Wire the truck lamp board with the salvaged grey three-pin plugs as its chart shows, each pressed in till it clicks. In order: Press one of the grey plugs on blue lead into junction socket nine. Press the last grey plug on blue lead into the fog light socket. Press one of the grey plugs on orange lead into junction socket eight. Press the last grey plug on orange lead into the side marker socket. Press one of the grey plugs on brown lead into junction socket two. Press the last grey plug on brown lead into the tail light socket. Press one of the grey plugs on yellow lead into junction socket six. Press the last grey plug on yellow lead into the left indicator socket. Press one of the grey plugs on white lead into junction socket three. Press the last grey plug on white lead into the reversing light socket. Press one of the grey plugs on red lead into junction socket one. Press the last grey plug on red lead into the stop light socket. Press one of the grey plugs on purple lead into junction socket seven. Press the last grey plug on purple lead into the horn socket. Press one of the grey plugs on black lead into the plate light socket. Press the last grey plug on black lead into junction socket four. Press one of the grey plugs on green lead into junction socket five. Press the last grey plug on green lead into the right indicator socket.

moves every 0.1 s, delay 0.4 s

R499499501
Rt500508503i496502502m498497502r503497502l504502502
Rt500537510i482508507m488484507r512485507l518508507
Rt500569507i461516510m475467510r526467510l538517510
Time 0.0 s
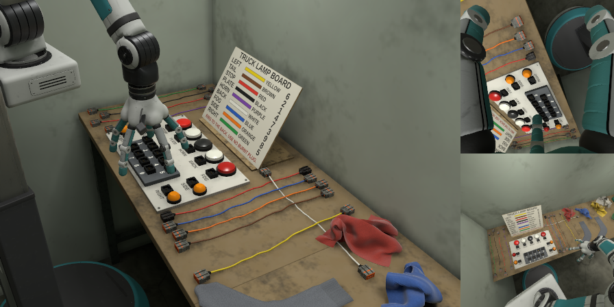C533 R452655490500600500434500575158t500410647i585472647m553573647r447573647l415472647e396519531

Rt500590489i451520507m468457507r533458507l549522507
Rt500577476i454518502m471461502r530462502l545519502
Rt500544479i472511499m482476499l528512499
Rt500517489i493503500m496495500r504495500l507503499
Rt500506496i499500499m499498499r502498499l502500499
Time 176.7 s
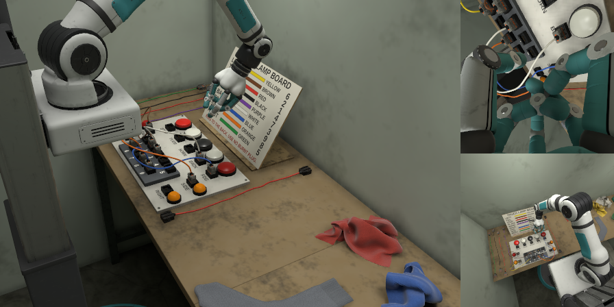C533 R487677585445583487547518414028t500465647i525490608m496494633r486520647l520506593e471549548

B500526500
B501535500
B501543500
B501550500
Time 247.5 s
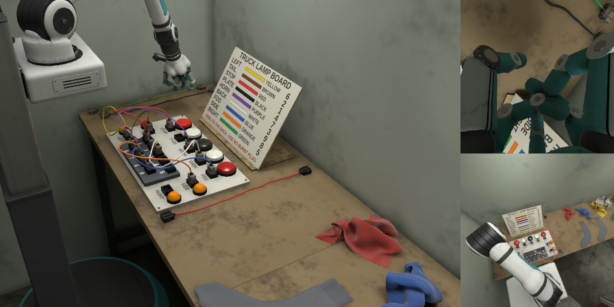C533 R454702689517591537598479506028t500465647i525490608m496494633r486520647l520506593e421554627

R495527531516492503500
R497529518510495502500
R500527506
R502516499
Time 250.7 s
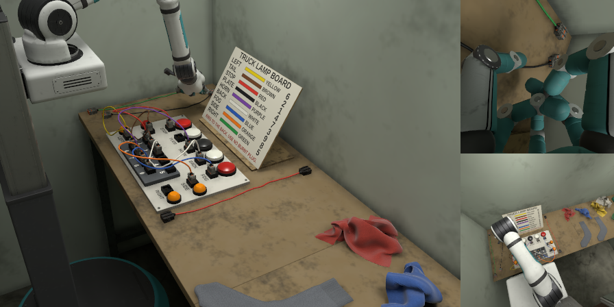C533 R468706693511565575597476507028t500465647i525490608m496494633r486519647l520506593e439569622

R501512505
hold
hold
hold
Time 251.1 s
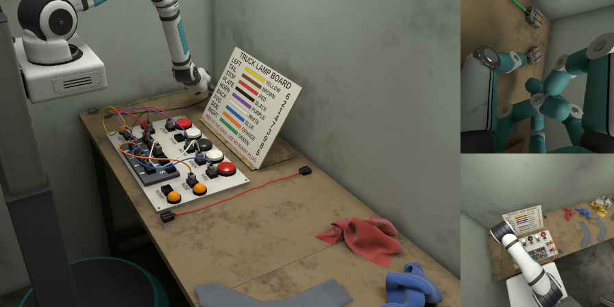C533 R476710704524556579596475489028t500465647i525490608m496494633r486519647l520506593e438579627

R503505507500504500500
R506511516500509500500
R507514519500511500500
R507513518500511500500
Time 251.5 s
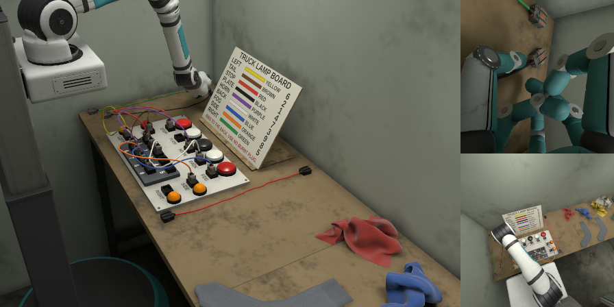C533 R476714705525556579596475488028t500465647i525490608m496494633r486519647l520506593e438583627

R507510517500507500500
R506507515
R504503508
hold
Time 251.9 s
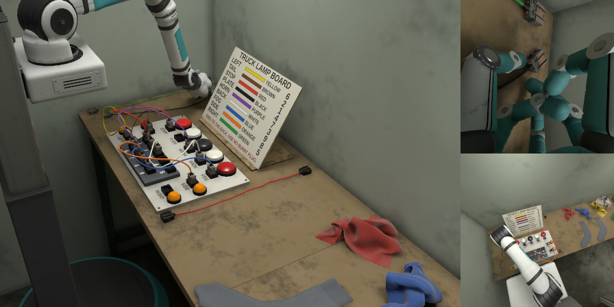C533 R479718711533556576594475478028t500465647i525490608m496494633r486519647l520506593e435589631

hold
hold
R500499499t500511500r505493500
Rt500511503r508488494
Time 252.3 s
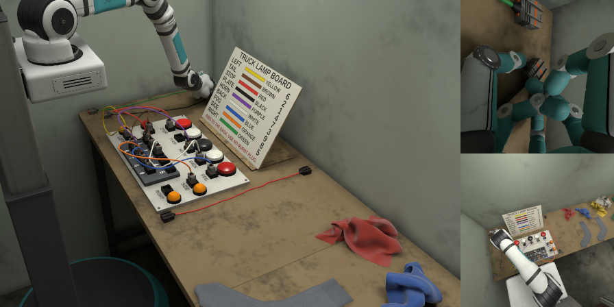C533 R482722718537556574593475472028t500465647i525490608m496494633r486519647l520506593e432596633

Rt500514501r510486491
Rt500517497r510487491
Rt500520494r508487490
Rt500522493r506485490
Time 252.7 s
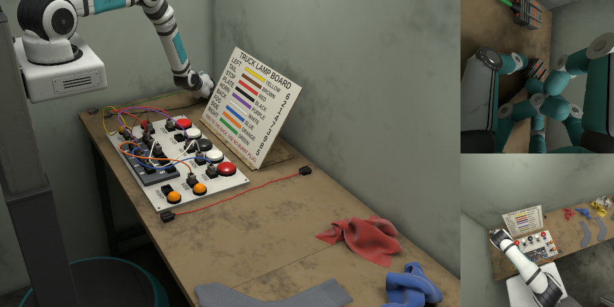C533 R482722718537556574593475472022t500471647i525490608m496494633r488517647l520506593e432596633

Rt500524490
Rt500522490r504482489
Rt500521490r505480488
Rt500519491
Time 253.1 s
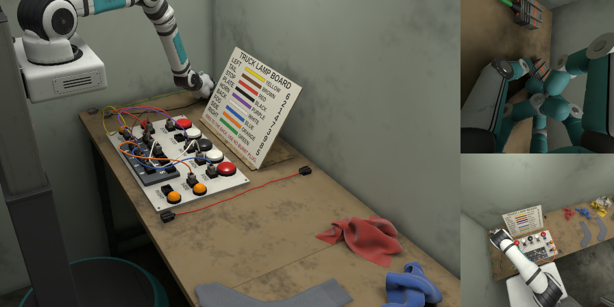C533 R482722718537556574593475472015t500477651i525490608m496494633r495515644l520506593e432596633

hold
hold
R500478499
R500457498
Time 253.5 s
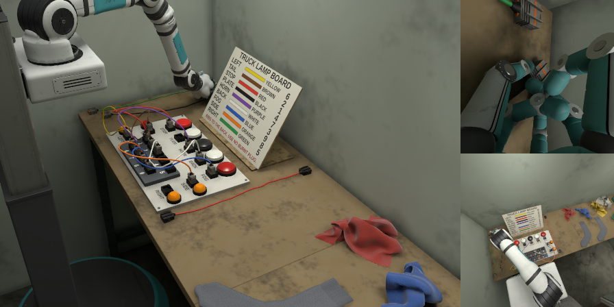C533 R482722718537556574593475472015t500479651i525490608m496494633r494517645l520506593e432596633

R500443498499501501500
R499438497496502502500
R499434498495503503500
R499434498495504503500
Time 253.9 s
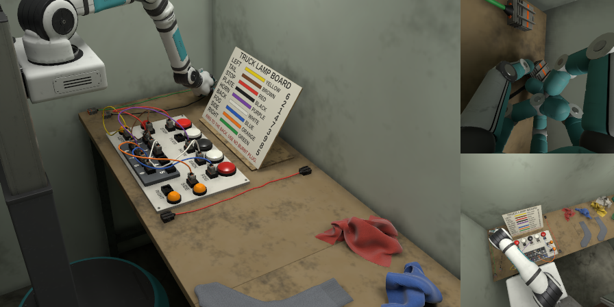C533 R482716718537556574593475472015t500479651i525490608m496494633r494517644l520506593e432592633

R499435497495503503500
R498435497496503502500
R498434497497504502500
R498434497498503502500
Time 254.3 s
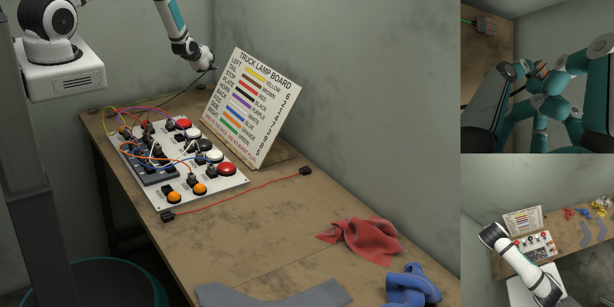C533 R482689717538561570592476470015t500479651i525490608m496494633r494517644l520506593e429567629

R499435496499503502500
R499437494499503502500
R495447489497503504500
R490458483496503505500
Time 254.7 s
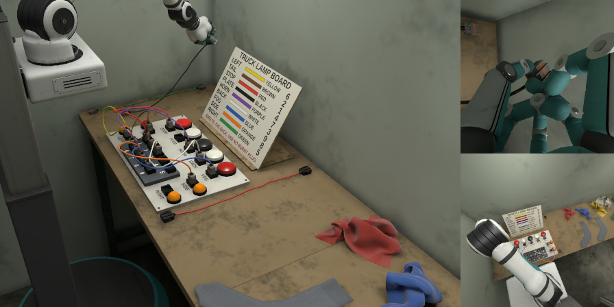C533 R481661716539566564592477467015t500479651i525490608m496494633r494517644l520506593e421545621

R486470476494504507500
R480489464490504509500
R474508454487503511500
R471520451486503513500
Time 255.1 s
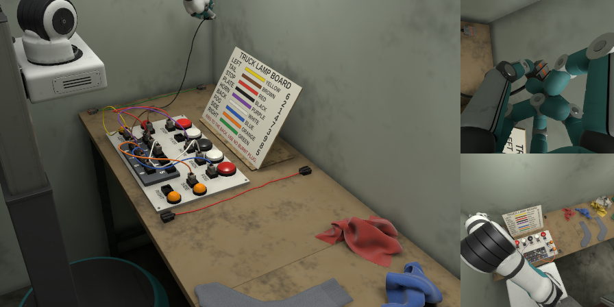C533 R479637712539569561591481463015t500479651i525490608m496494633r494517644l520506593e413530609

R471524451485503513500
R472525451485504513500
R472525451485504513500
R472526451485504514500
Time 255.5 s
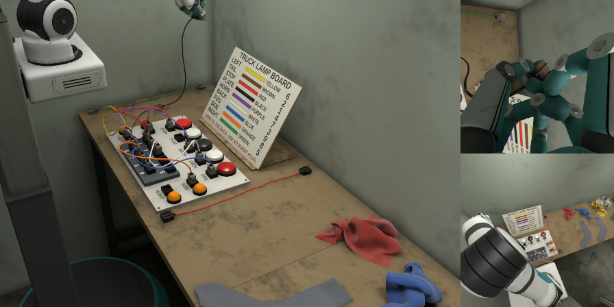C533 R470635696531583547591488461015t500479651i525490608m496494633r494517644l520506593e407521599

R474527452484504515500
R479531452483506516500
R486536451483508517500
R496540452483510518500
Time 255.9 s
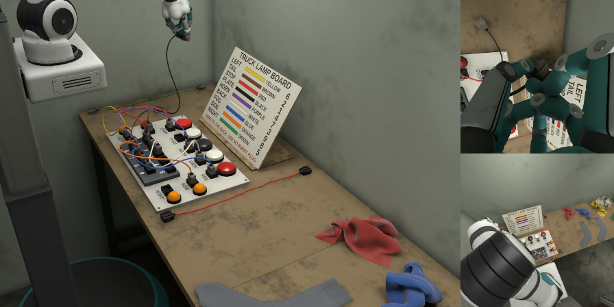C533 R457647674516595526591497458015t500479651i525490608m496494633r494517644l520506593e405518595

R505543455484512518500
R513546457485514517500
R517548458486515518500
R518549458488516519500
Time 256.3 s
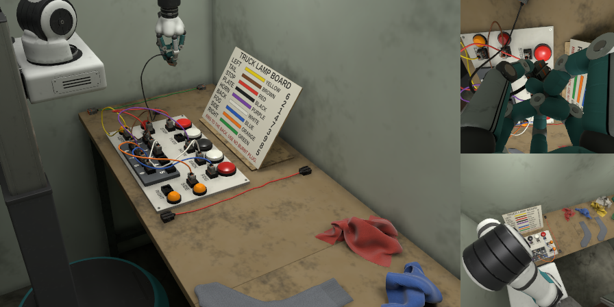C533 R448662653493600502585507448015t500479651i525490608m496494633r494517644l520506593e410521597

R516549460490515517500
R513549466493513513500
R509547475496510508500
R504540487
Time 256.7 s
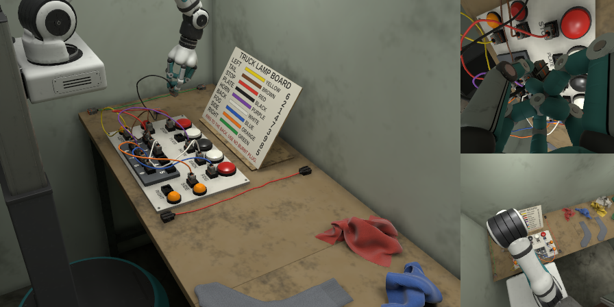C533 R453682634464592485569515429015t500479651i525490608m496494633r494517644l520506593e430537605

R501529496500501500500
R500514499
R500503499
hold
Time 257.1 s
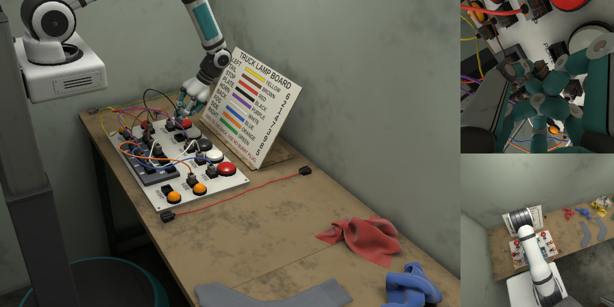C533 R458703621445582485551519416015t500479651i525490608m496494633r494517644l520506593e450560604

hold
R500504499499500502500
R500508499498500503500
R500507499499501502500
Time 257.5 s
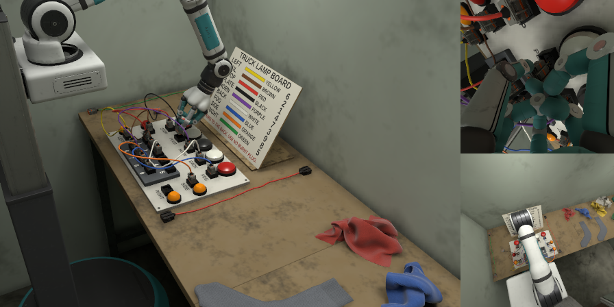C533 R458709621445583485551519416015t500479651i525490608m496494633r494517644l520506593e452567605

R499504499
R500503499
R500504498501500500500
R500504498503500502500
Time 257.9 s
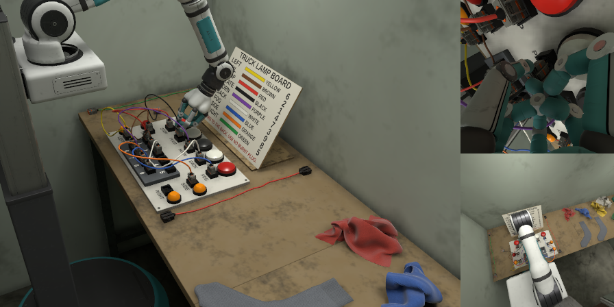C533 R458711621443581484551519416015t500479651i525490608m496494633r494517644l520506593e453570605

R500505498504500502500
R499505500498500498500
R497505501493500495500
R498506499500500499500
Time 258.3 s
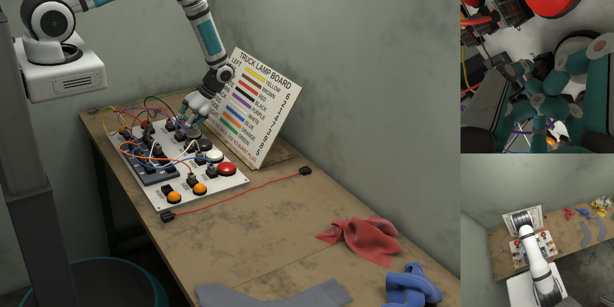C533 R458713621442580486550521416015t500479651i525490608m496494633r493517644l520506593e454573605

R500507496507500504500
R499508498501500500500
R496507501493500495500
R497506499499500499500
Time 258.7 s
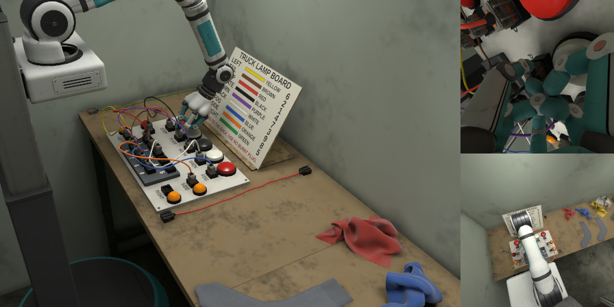C533 R458714621444581483551517415015t500479651i525490608m496494633r493517644l520506593e454573606

R499506496508500504500
R498506498502500500500
R496506501492501495500
R496506501495501496500
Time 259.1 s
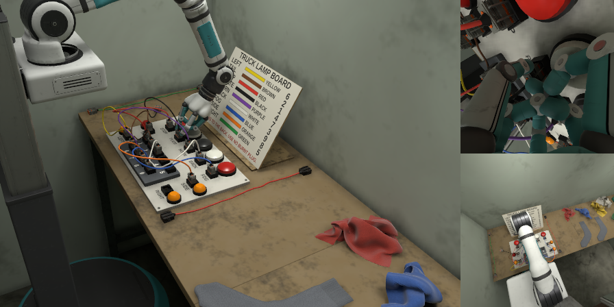C533 R458715621444581482551517416015t500479651i525490608m496494633r492517644l520506593e454574607

R498506499502500500500m501501501
R499506498504500501500
Rm502502502
Rm503503503
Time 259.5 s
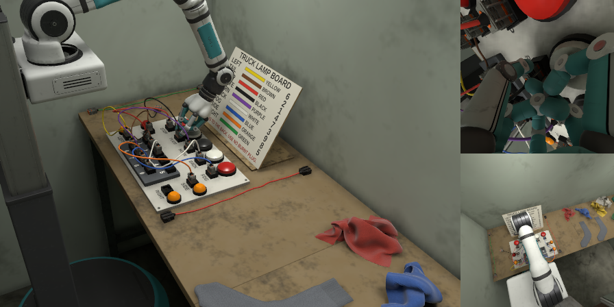C533 R458716621444581482551516415016t500479651i525490608m495494632r492517644l520506593e454575606

Rm503504504
R497505499
R497502499
R497499499
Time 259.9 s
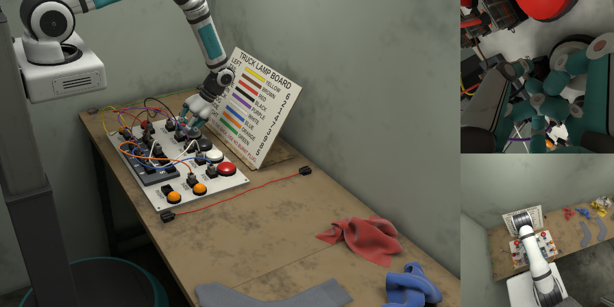C533 R459716621442580484551520416016t500479651i525490608m496494632r491516644l520506593e455575606

R498497499
R498497499
hold
hold
Rt500503496m498499499r500497497
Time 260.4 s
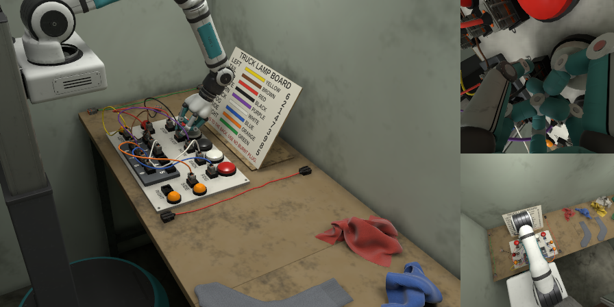C533 R458715621443581484551520416015t500479651i525490608m497495634r492517644l520506593e454574606

Rt500489499m497498498r495506499
R499498499t500488499m496497497
Rt500486499m498499499r495506499
Rt500486499m501500500r496503501
Rt500490498m502501501r498499503
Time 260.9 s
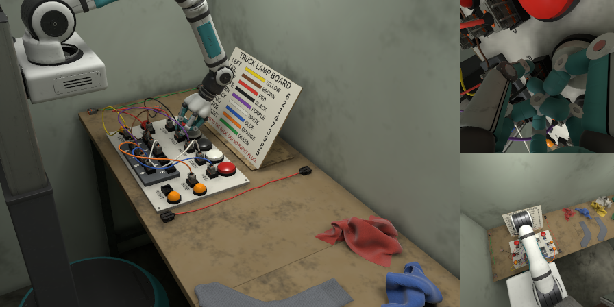C533 R458715621443581485551519416015t500479651i525490608m497495634r492518644l520506593e454574606

Rt500500497m502501501r500496502
Rt500506497r500496502
Rt500507498
hold
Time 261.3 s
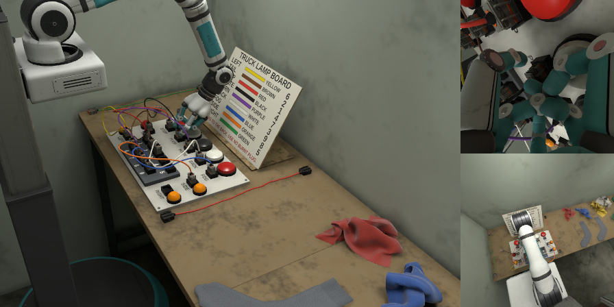C533 R458715621443581485551520416032t500464649i525490608m494493632r487524643l520506593e454573606

Rr500499501
Rt500500501
R500498498t500499501
R501490499
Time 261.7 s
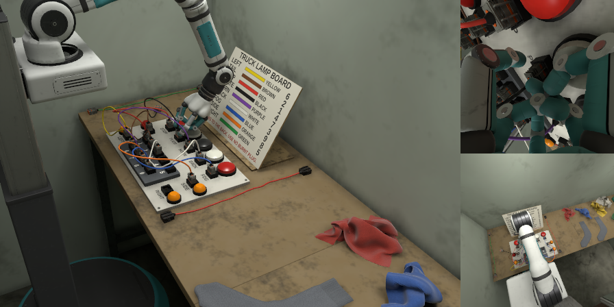C533 R458715621443581485551520416029t500465646i525490608m496494633r486520646l520506593e454573606

R504480500
R510470502499500501500
R515464505500499500500
R510463510502494494500
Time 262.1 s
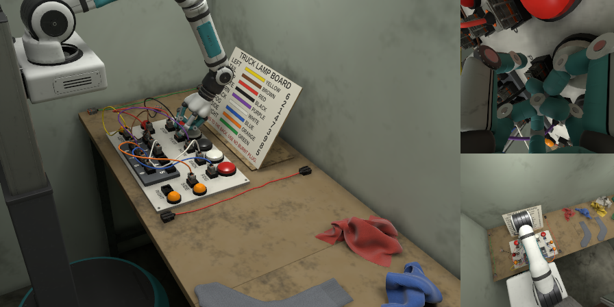C533 R458715621443581485551520416028t500466647i525490608m496494633r486520647l520506593e454573605

R500467515505489487500
R488475520508483481500
R479484522511479477500
R474490523514477477500
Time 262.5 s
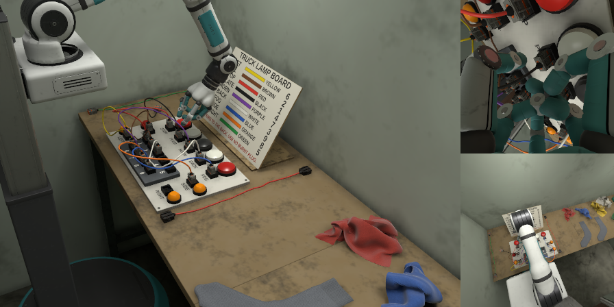C533 R463701623444582484552519417028t500465647i525490608m496494633r486520647l520506593e450561604

R473493522516476478500
R474495520517476479500
R475497520519477480500
R474499521521477482500
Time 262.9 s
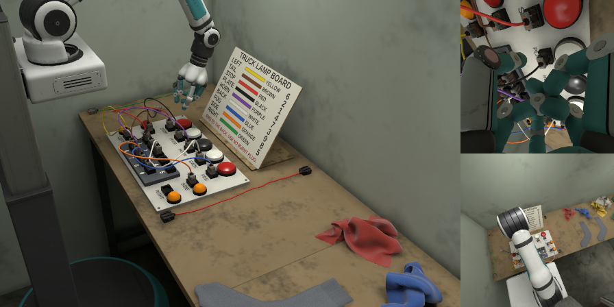C533 R458692632476596485577510437028t500465647i525490608m496494633r486520647l520506593e432542608

R473501521523478484500
R474504520524480486500
R474509520524482489500
R477515519525484491500
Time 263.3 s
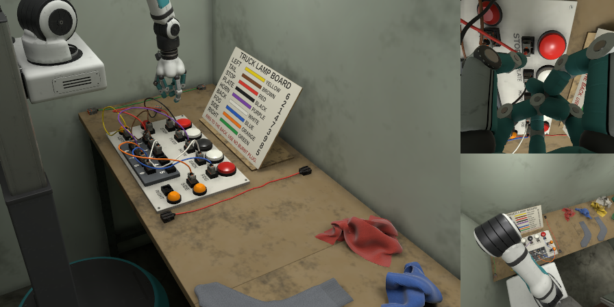C533 R449691641506600505594497465028t500465647i525490608m496494633r486520647l520506593e421534609

R480521517525487494500
R482525515524489496500
R485529515523492497500
R488532514521495498500
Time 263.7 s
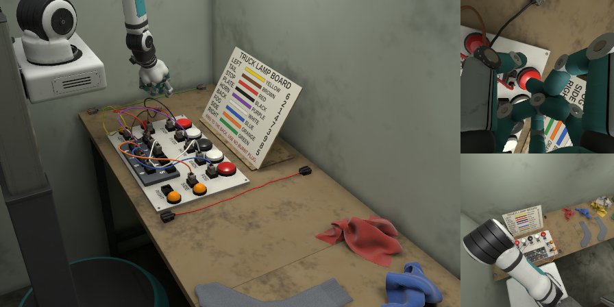C533 R438692652519589542598482492028t500465647i525490608m496494633r486520647l520506593e418536614

R494530512513497498500
R500526510505499499500
R501516506
hold
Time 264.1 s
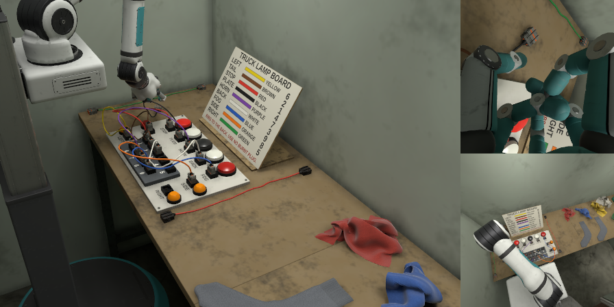C533 R428704662515564575597476501028t500465647i525490608m496494633r486520647l520506593e429567629

R501501499
hold
R500500498
hold
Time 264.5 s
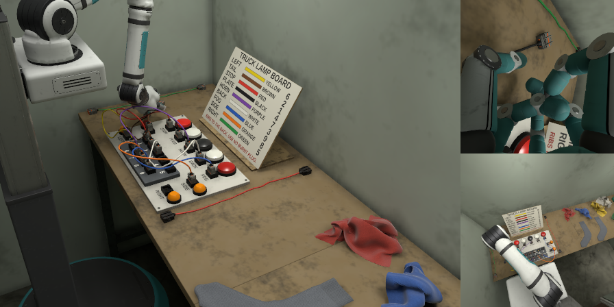C533 R428712666514558580597474501028t500465647i525490608m496494633r486520647l520506593e430576632

hold
hold
R500501510501504500500
R500503521501507500500
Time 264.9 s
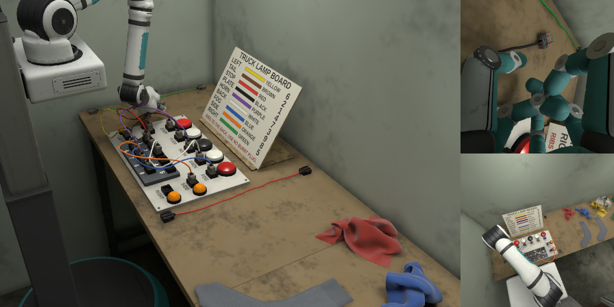C533 R428713666514558580597474501028t500465647i525490608m496494633r486520647l520506593e430577632

R499504526501509500500
R500504525501509500500
R500503525501509500500
R501503525501510500500
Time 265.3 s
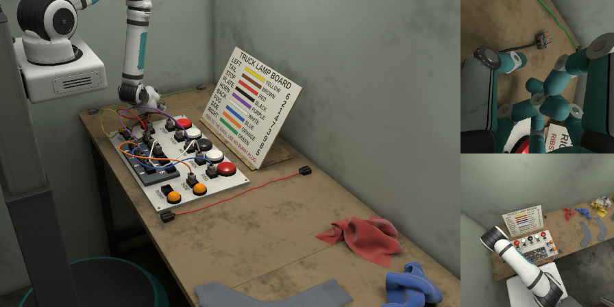C533 R428714671519557580597475496028t500465647i525490608m496494633r486520647l520506593e425577635

R500504525501510500500
R499506523501509500500
R499512514
R500515505500502500500
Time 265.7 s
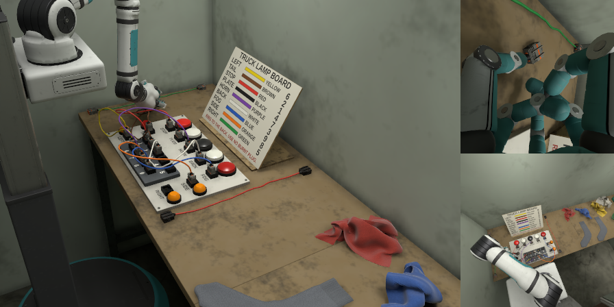C533 R429716681528556578595475484028t500465647i525490608m496494633r486520647l520506593e416579640

R501510501
hold
R499499498
hold
